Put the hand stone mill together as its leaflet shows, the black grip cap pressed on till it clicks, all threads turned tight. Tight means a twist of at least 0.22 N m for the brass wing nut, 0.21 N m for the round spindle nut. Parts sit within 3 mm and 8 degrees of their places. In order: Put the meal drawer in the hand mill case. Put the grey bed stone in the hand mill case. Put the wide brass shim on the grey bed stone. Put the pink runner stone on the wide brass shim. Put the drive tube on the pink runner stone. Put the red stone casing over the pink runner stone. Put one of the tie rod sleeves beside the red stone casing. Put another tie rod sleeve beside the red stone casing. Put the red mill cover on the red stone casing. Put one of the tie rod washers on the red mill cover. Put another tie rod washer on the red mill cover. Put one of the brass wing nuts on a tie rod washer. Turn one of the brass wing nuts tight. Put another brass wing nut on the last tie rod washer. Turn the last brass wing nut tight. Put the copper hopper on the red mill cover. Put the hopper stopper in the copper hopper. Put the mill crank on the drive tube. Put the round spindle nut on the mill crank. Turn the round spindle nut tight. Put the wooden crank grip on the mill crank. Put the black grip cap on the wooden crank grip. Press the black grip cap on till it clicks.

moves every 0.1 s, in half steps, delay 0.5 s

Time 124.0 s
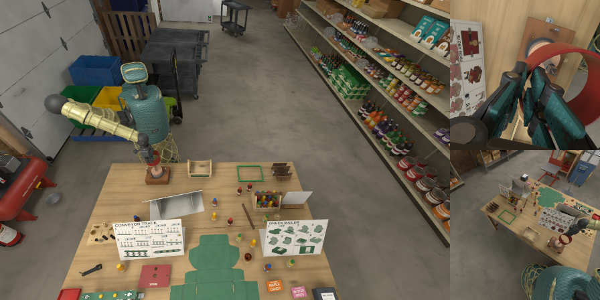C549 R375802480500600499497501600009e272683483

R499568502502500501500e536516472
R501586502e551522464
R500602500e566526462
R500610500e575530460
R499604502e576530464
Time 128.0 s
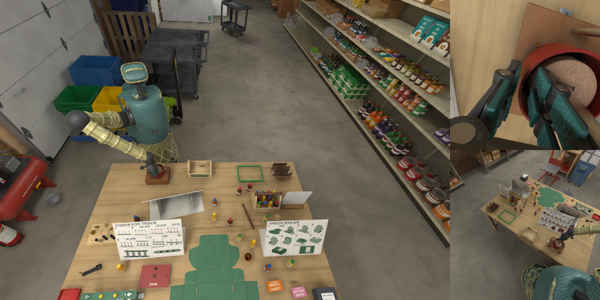C549 R374847480500600503497497600021e300696466

R501424498e452486527
R495442488500496500500e455496515
R487464472500492500500e456508503
R470488442500486500500e447528488
R457508418500478500513e440546476
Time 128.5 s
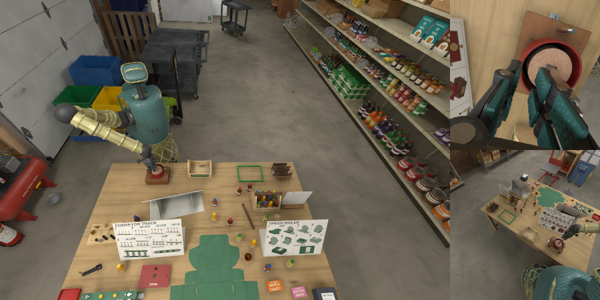C549 R374826480501600503497497600021e284689473

R449524404500474500500e438556469
R445534396498472501500e440560470
R445536396498470501500
R445536396498470499500
R443536396498472499500e452558479
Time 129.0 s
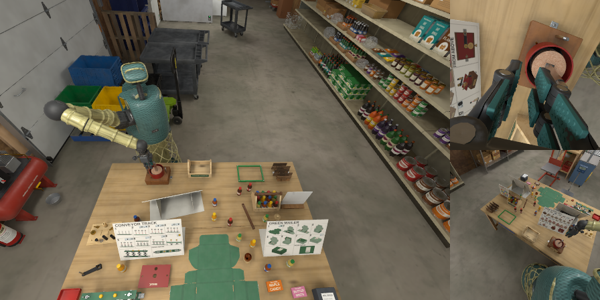C549 R370813471501600503488497599021e266693475

R443538396498472499500e458558480
R443538394498470501500e463556482
R445536396496470501500e469552484
R445534394496472501500e475548485
R445536396498472499500e482546483
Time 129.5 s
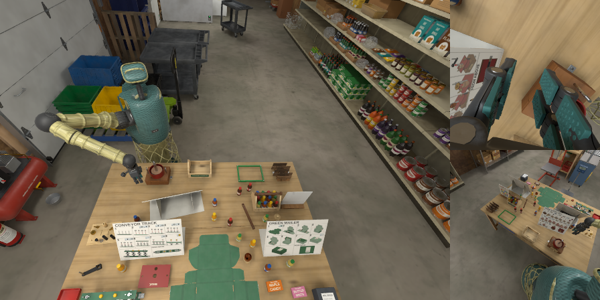C549 R356821446501600503465497594034e253706469

R445536394498470499500e486546482
R445536394496470501500e492544481
R445536396496472501500e496542482
R445534396496472499500e503540480
R445534394496470499500e508540477
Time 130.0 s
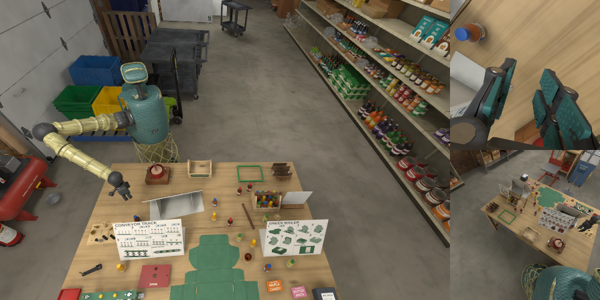C549 R339831415500600502439498580034e242724463

R445536394498470501500e515542475
R449538402498474501500
R455538414496476499500
R469534438496482499500
R483530464496490501500
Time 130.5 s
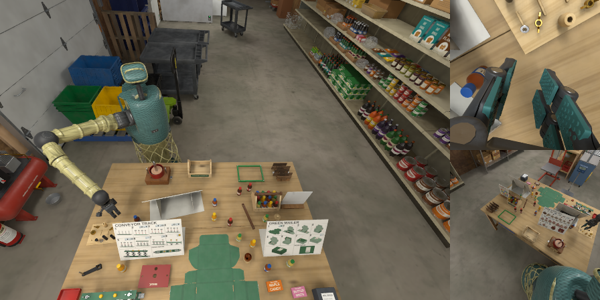C549 R326840389500600502422499563034e241734459

R496518484
hold
hold
hold
R502498501500500500500
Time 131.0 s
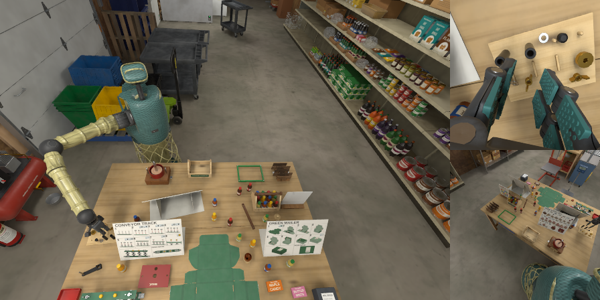C549 R312850366500600502410500543034e246744452

hold
R501512502
R499534504
R499552504e504526491
R499560502
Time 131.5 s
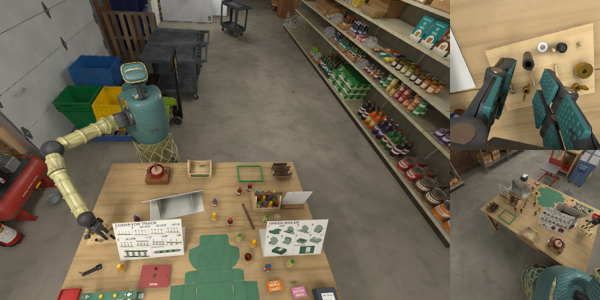C549 R312853364500600500409500542034e247745451

R500552500
R502534501
R501518504
hold
hold
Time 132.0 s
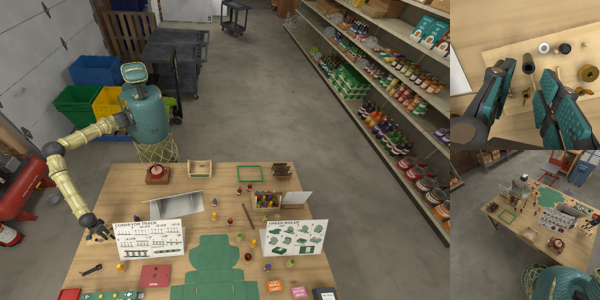C549 R312861364500600500409500542034e248750449

R502498501
R502498501500500500474
hold
hold
hold
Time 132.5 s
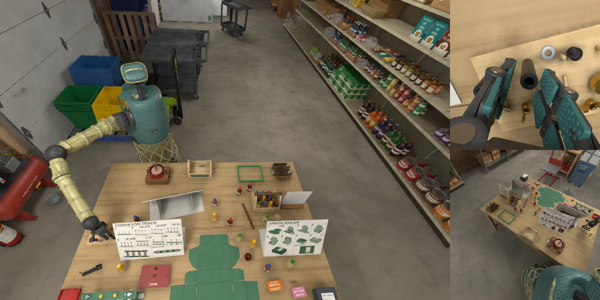C549 R311868364500600500409500542034e250751448

hold
hold
hold
hold
hold
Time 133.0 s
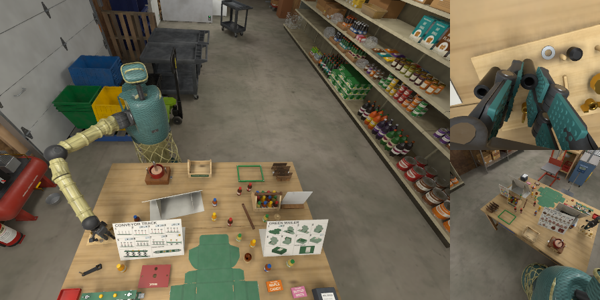C549 R311868364500600500409500542017e250751448

hold
R504498501
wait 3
R501478502
R501458502
R501440502
R506432508e482478514
R518420525500506500500
R533414548500512500500
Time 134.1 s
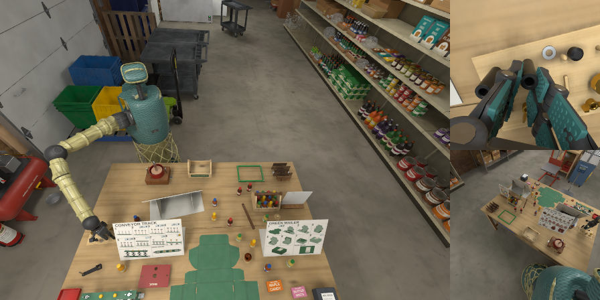C549 R312868364500600500409500542017e250751449

R551422573502518501500
R566440594502522501500e492452523
R574460604502524501500e497458518
R575472609502526501500e507460514
R575480609502526501500e516460510
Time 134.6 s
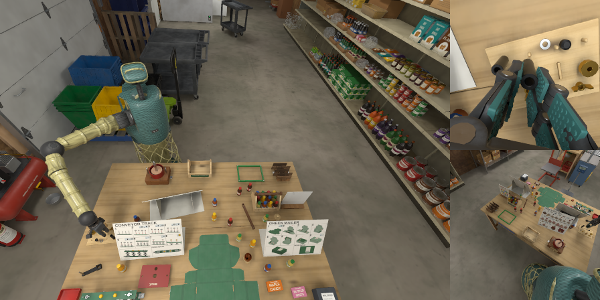C549 R313852366500600500410500543017e245745452

R577484609502526501500e525458507
R577484609502526501500e531456506
R577484609502526501500e538456506
R576486611502526499500e544454505
R575486609502526499500e552450506
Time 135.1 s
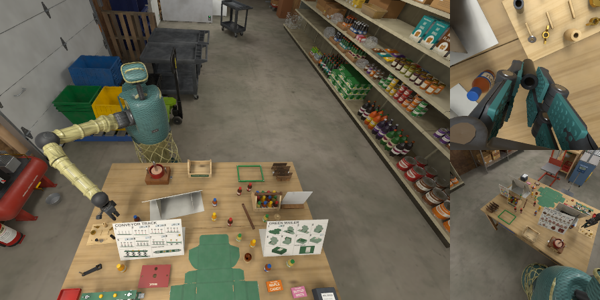C549 R332837393500600499422501562017e244729459

R575484609502526499500e559450505
R577484607502526501500e562450506
R577484607500526500500e573452507
R575486609500528500500
R575486609502528499500
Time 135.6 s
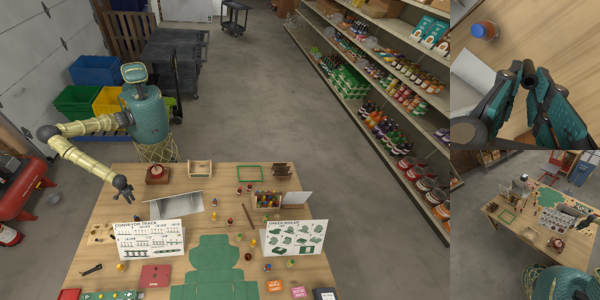C549 R350834419500600499437500578017e252719460

R575486609502526499500e588452519
R575484607502526499500e589456522
R575484609502526499500e596454528
R575484609501526498500e600454535
R573486606500526500500e601458539
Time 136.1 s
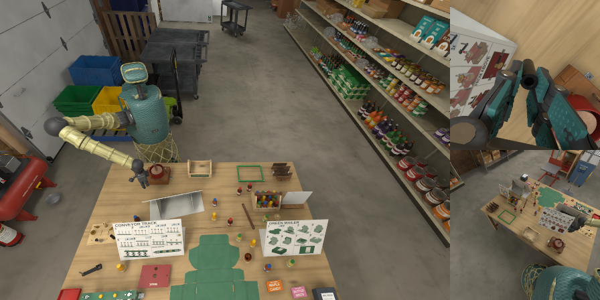C549 R372829451499600499460501592017e277702464

R566494594502524501500
R554502578502520499500
R534514552502512499500
R518522527502506499500
R508518510
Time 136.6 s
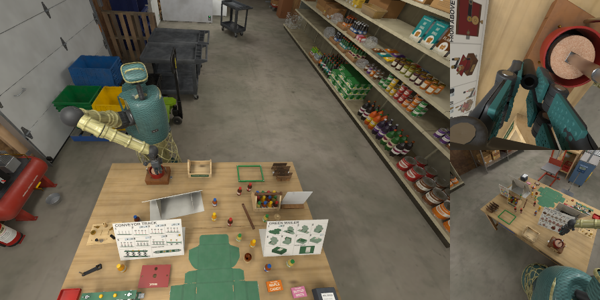C549 R391825479500600499483501599017e303688473

hold
hold
hold
R492502500
R484506500
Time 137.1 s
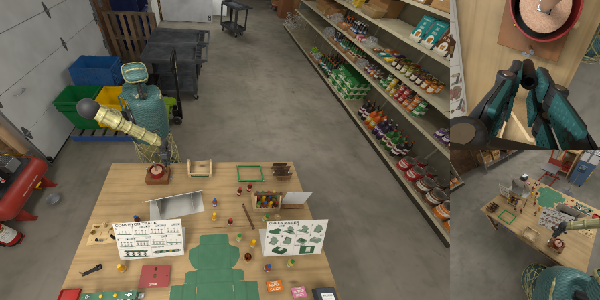C549 R401827494500600500496500600017e317685479

R481506501
R483506502
R489506501
R496506501e497504495
R498506499e502506494
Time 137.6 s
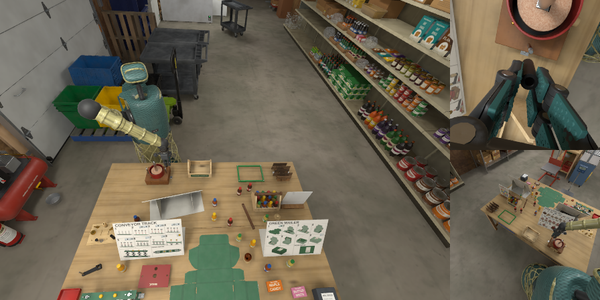C549 R401828494500600500496500600017e318685478

R500508500e505504497
R499508502e507502498
R499508502
R500506500
R500506500
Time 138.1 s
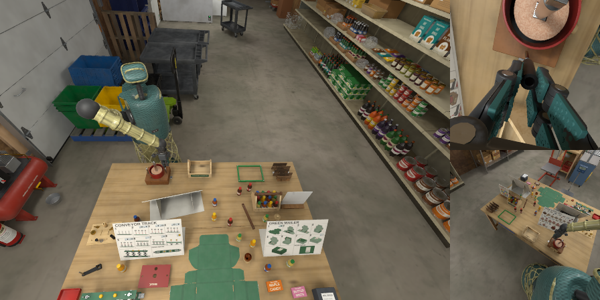C549 R397830494500600500496500600017e316685478

hold
hold
R502500501
hold
hold
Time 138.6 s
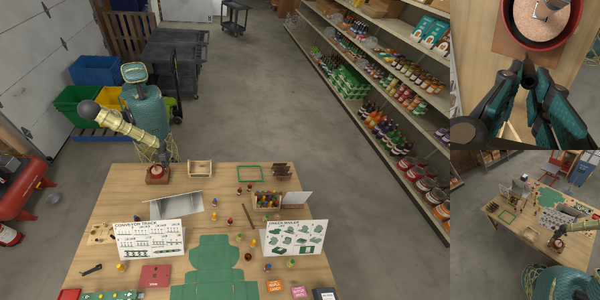C549 R397832494500600500496500600017e317686477

hold
hold
R500500500
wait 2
R499518502
R499540502
R500558500
R500564500e552524491
R499560502e552524493
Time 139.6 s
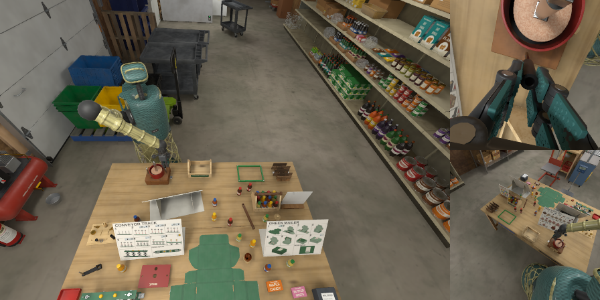C549 R397832494500600500496500600017e318686477

R498552501e549520496
R500536500e537512500
R500524500500500500515e522508502
Re510504501
R499502502
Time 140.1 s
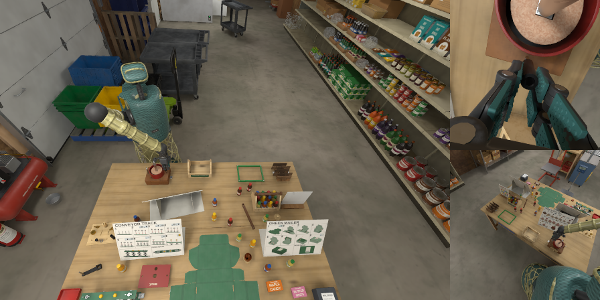C549 R397845494500600501496499600017e330691475

hold
hold
hold
hold
R500480500
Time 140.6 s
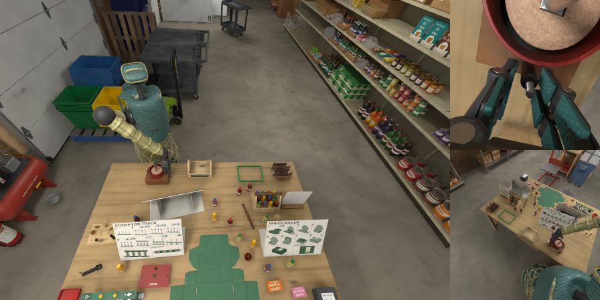C549 R397853494500600501496499600032e336693475

R500460500e460484502
R500450500e451482504
R498448499e451482504
R502444501e451480504
R502444501500500500500e451482504
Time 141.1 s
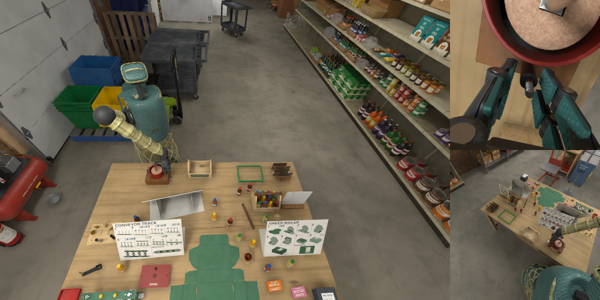C549 R397852494500600501496499600032e335693476

R500448500e455484505
R500454500e461486506
R502474501e479494503
R502490501
hold
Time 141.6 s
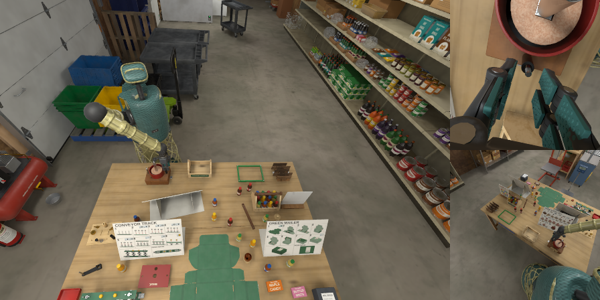C549 R397840494500600500496500600032e324688477

hold
hold
B498500503
B495500508
B492500513
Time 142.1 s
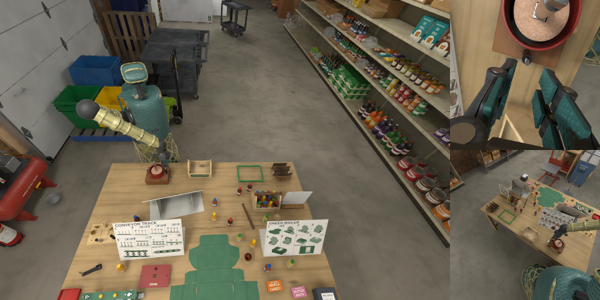C549 R397830494500600500496500600032e316685478

B489500518
B486500524
R501500502 B482500530
B479499535
B476499539
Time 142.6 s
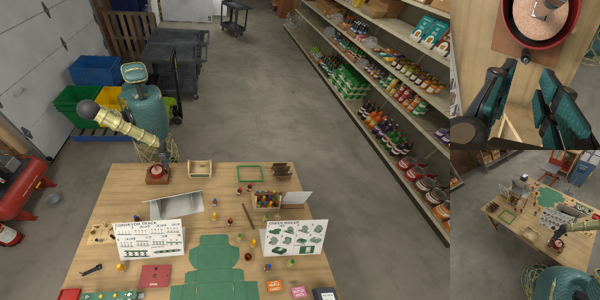C549 R398830496500600500495500600032e317685478

B473499543
B470499548
B467498553
R501500502 B464498557
B462498560
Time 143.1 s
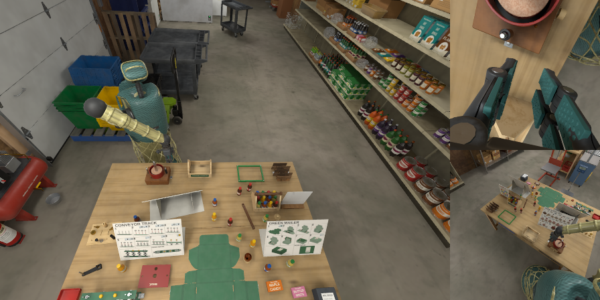C549 R404830511500600500484500599032e327685486

B460498564
B457497568
R499498502 B455497572
B454497574
B453496576
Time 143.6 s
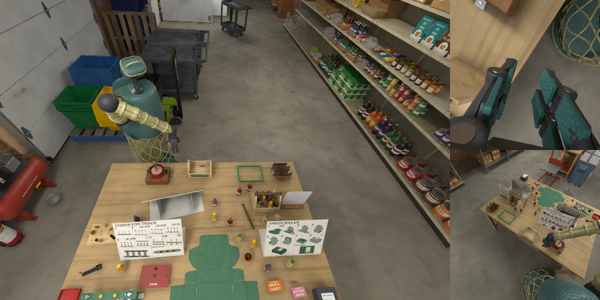C549 R412831540500600500465500594032e341686501

B451496579
B449496580
B448496581
B447496583
R500500500 B446495585
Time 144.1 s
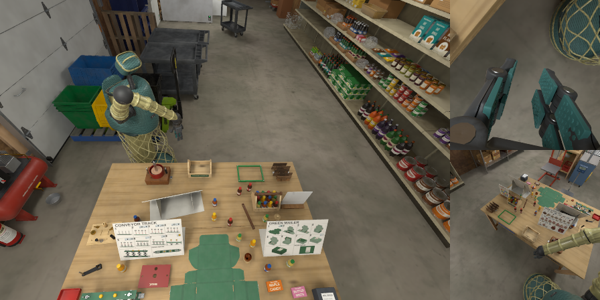C549 R412830581500600500442500581032e355685525

B447495586
B446495585
B446495585
B447495584
B446495584
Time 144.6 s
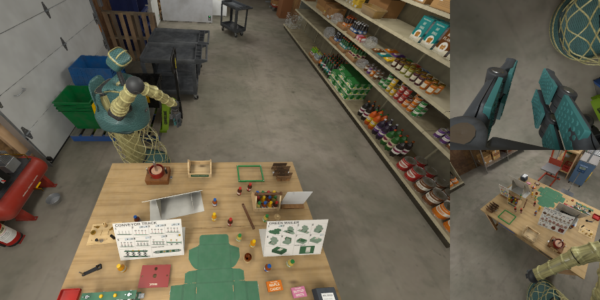C549 R401830622500600500421500562032e361685550

B447495583
B448495582
B450496579
B450496578
B452496576
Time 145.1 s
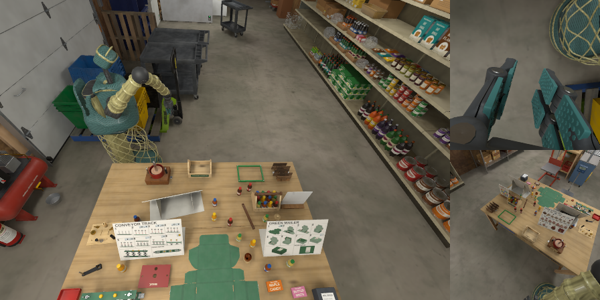C549 R374830664500600500406500533032e360685583

B454496573
B455496570
B457497566
B459497562
B462497559
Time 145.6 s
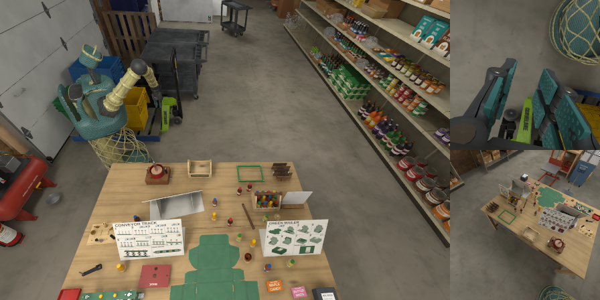C549 R333830696500600500400500499032e346686618

B465497555
R502500501 B467498550
B469498544
R501500496 B472498540
R501500498 B475498535
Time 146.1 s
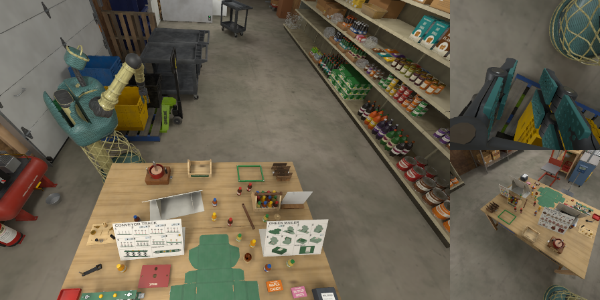C549 R299830710500600500403500475032e332685634

B479499530
B482499524
B484499522
B488499518
R500500500 B491499513
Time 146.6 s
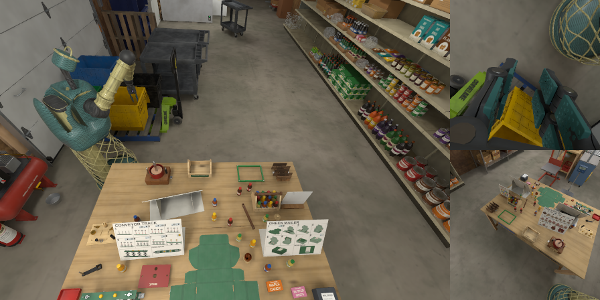C549 R266830714500600500411500455032e314685649

B494499509
hold
B497499502
B493499502
B487499500
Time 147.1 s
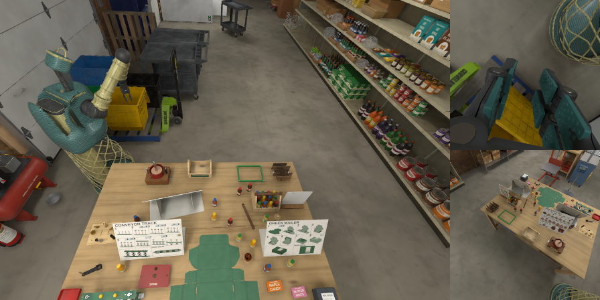C549 R253830713500600500415500447032e307685651

B480499498
B474500495
B468500491
B462500491
B457501491
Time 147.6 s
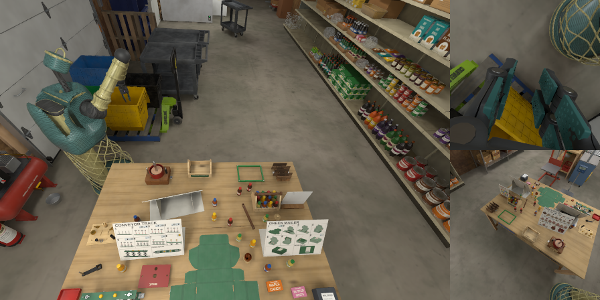C549 R249831712500600500416499446032e304685650

R499498498 B452501490
B447501492
B443501493
B439502494
B436502495
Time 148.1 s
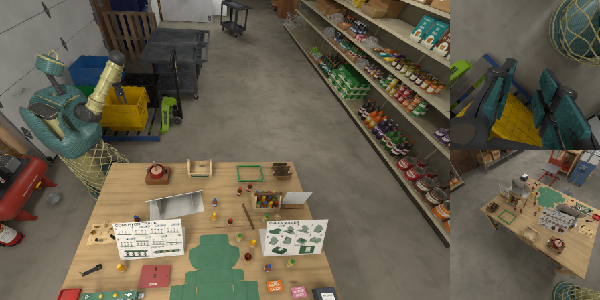C549 R242831700500600500417499445032e298685639

B433502497
B429502498
B428502499
B427502501
B427501502
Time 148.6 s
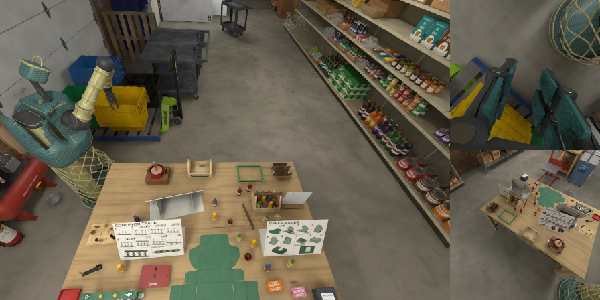C549 R230830673500600500416500446032e285685611

B426501503
B425501502
B426501502
B428501502
B430501502
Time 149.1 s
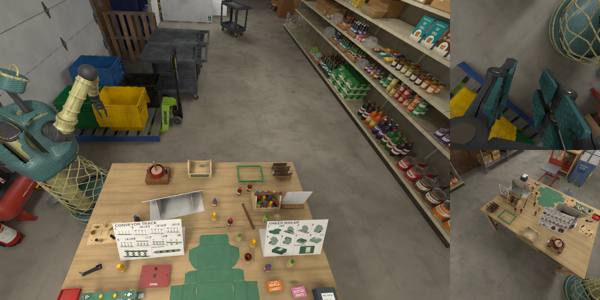C549 R212830634500600500415500447032e265685569

B433501502
B435500503
B438500503
B441500500
B446501500
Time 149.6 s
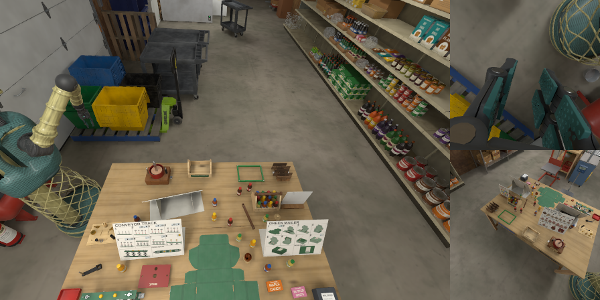C549 R194830599500600500415500447032e247685534

B452500500
B456500502
B461500501
B466500500
B473500500
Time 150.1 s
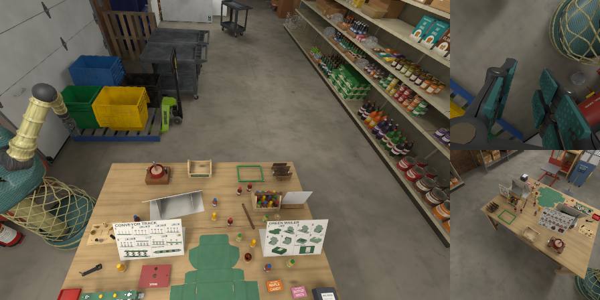C549 R178830569500600500416500446032e232685506

B479500500
B484500500
B491500499
hold
B502500493
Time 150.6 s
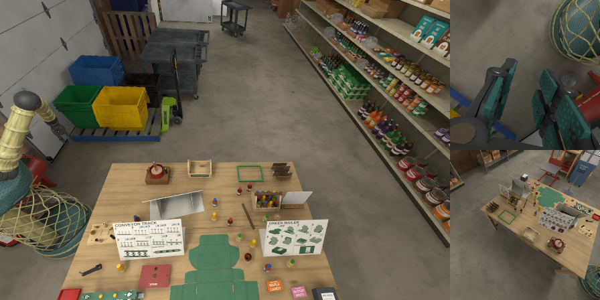C549 R169830552500600500416500446032e224685491

B506500486
B510500477
B513500469
B517500462
R502500501 B521500455
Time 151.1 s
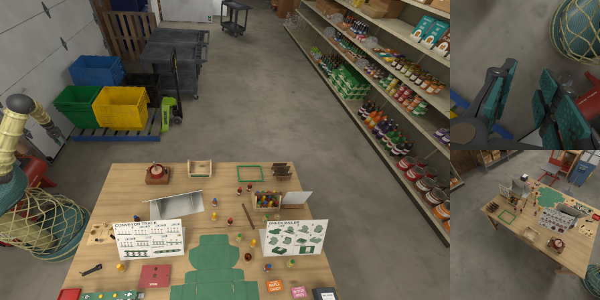C549 R165830546500600500416500446032e220685485

B523499448
R502500499 B526499441
B529499437
B531498431
B534498425
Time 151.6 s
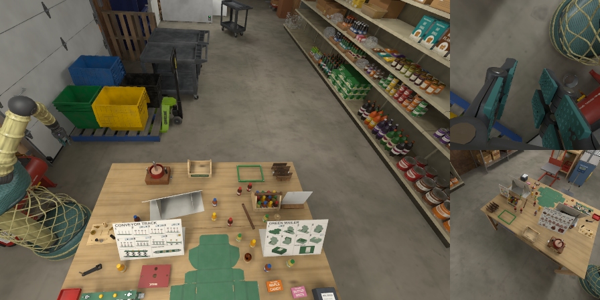C549 R177830544500600500411500453032e227685479

B536498422
B536497419
B537497416
B539497416
B539497416
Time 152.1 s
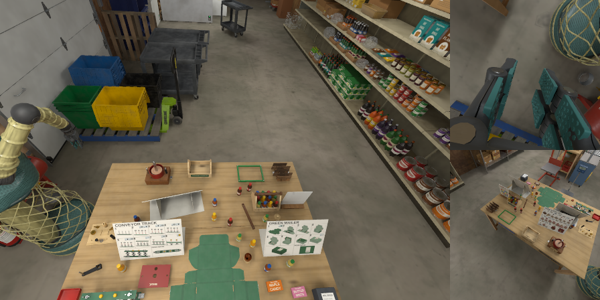C549 R211830535500600500403500477032e245685456

R500500500 B540497414
B539497415
B538497416
B537497419
B536497423
